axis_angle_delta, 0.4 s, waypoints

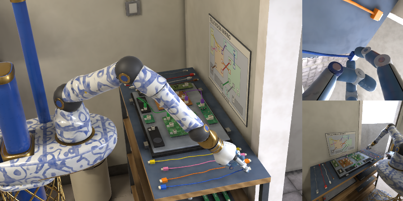R 657 -291 44, 66 -5 -75, 75 -6 66, 23, tips 0 29 102, 14 4 150, -15 5 150. Base. Camera 119 -1454 1053, 15 86 -49, 98 -21 -6

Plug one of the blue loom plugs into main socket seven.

position: -2.3 0.2 3.8; rotation: -0.10 0.99 0.00 1.9; gripper: 0.9; index: -1.3 -0.2 -0.5; middle: 1.3 -0.2 -0.5
base: 0.0 0.0 0.0
